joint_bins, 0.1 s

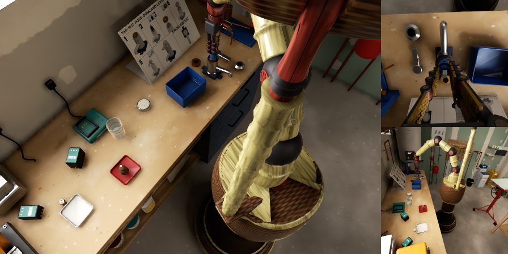R joints 16 24 31 78 0 47 -39, 635 -168 1074, -1 0 -100, -39 92 1, 22. Torso joints 380. Base. Camera -136 375 2048, 42 -22 -88, -50 -87 -2

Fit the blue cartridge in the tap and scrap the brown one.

128 129 128 128 128 127 128 0 128 128 128 128
